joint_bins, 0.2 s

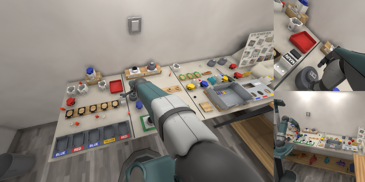R joints -92 27 97 19 0, 20 615 83, 0 0 -100, -4 100 0, 30, tips 15 16 124, 16 78 126, 6 44 74. Torso joints 492. Base. Head 76 55. Camera -43 244 633, 14 56 -82, 97 -24 0

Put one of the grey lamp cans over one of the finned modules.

128 132 130 122 128 81 128 128 128 128 128 128 128 128 128 128 128 128 128 128 128
